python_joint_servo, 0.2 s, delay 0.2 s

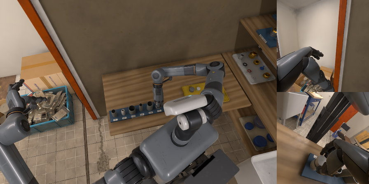R joints 42 71 -70 96 -69 79 59, 370 -217 86, 0 0 -100, -82 58 0, 38, tips 16 18 124, 26 73 125, 6 72 125, -14 43 56. L joints 8 81 29 98 -88 56 -143, 566 372 571, 51 -53 -67, -86 -37 -36, 96, tips 17 13 122, 29 -106 123, 6 -107 125, -18 -107 121. Torso joints 747. Camera -19 228 1208, 42 -29 -86, -59 -80 -2
right.servo_j([0.740, 1.237, -1.217, 1.674, -1.207, 1.376, 1.033])
right.gripper.move(0.038)
right.move_thumb(0.016, 0.018, 0.124)
right.move_index(0.026, 0.073, 0.125)
right.move_middle(0.006, 0.072, 0.125)
right.move_ring(-0.014, 0.043, 0.056)
left.servo_j([0.131, 1.415, 0.512, 1.702, -1.539, 0.985, -2.492])
left.gripper.move(0.096)
left.move_thumb(0.017, 0.013, 0.122)
left.move_index(0.029, -0.106, 0.123)
left.move_middle(0.006, -0.107, 0.125)
left.move_ring(-0.018, -0.107, 0.121)
torso.move(0.747)

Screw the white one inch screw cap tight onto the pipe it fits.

right.servo_j([0.930, 1.060, -1.343, 1.661, -1.500, 1.705, 0.541])
right.gripper.move(0.044)
right.move_thumb(0.016, 0.016, 0.124)
right.move_index(0.026, 0.077, 0.125)
right.move_middle(0.006, 0.077, 0.125)
right.move_ring(-0.013, 0.041, 0.064)
left.servo_j([0.129, 1.415, 0.516, 1.705, -1.540, 0.986, -2.490])
